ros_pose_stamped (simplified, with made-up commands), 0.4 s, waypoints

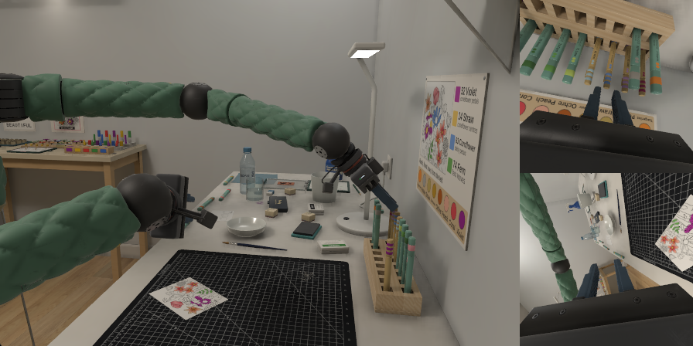R 710 -10 205, -2 94 -35, 1 -35 -94, 28. L 1134 224 171, 71 1 -71, -2 100 0, 21. Base. Camera 997 -750 457, -18 96 -22, 98 19 0
right_pose: {position: {x: 0.7101, y: -0.0098, z: 0.2046}, orientation: {x: -0.820, y: -0.009, z: 0.007, w: 0.572}}
right_gripper: {position: 0.0284}
left_pose: {position: {x: 1.1336, y: 0.2244, z: 0.1707}, orientation: {x: -0.008, y: 0.923, z: 0.004, w: 0.384}}
left_gripper: {position: 0.0211}
base: {forward: 0.0000, left: 0.0000, turn_left: 0.000}

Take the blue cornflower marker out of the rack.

right_pose: {position: {x: 0.7103, y: -0.0104, z: 0.2045}, orientation: {x: -0.818, y: -0.010, z: 0.007, w: 0.575}}
left_pose: {position: {x: 1.1493, y: 0.2231, z: 0.1367}, orientation: {x: -0.008, y: 0.923, z: 0.004, w: 0.384}}
